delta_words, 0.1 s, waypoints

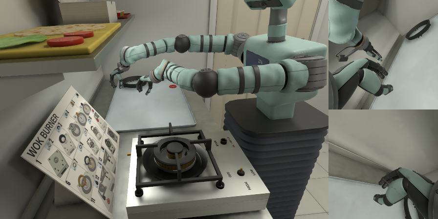R -276 399 1052, -1 100 0, -87 -1 49, 26, tips 12 20 104, 20 59 105, 6 58 105. L -122 400 966, -26 95 16, 83 31 -47, 26, tips 12 -20 104, 20 -58 106, 6 -59 105. Base. Camera 537, -2 47 88, 100 4 0

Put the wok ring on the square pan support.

R left 1 down 2 away 3 tipaway 0 open 1t500500500i500501500m500500500 L down 1 away 3 tipaway 0 open 1t500500500i500500500 B500486500
